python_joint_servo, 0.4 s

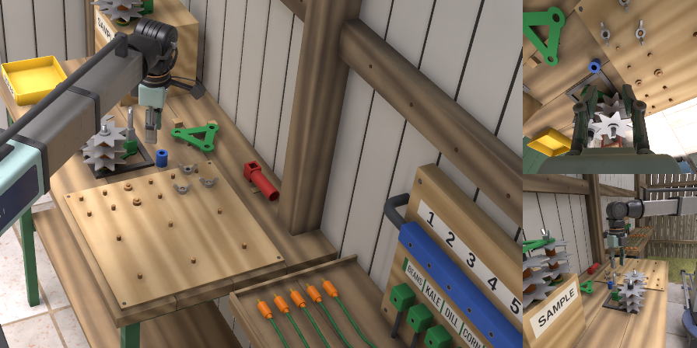R joints 50 91 148 149 1 -89 72, 541 -587 90, 4 -2 -100, -84 54 -4, 40. Torso joints 665. Base. Camera -866 -1 1184, 67 -41 -62, -46 -88 10
arm.servo_j([0.880, 1.587, 0.148, 0.149, 0.018, -1.552, 1.259])
arm.gripper.move(0.040)
torso.move(0.665)
base.move(0.000, 0.000, 0.000)

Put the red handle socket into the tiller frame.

arm.servo_j([0.979, 1.567, 0.161, 0.162, 0.004, -1.501, 1.503])
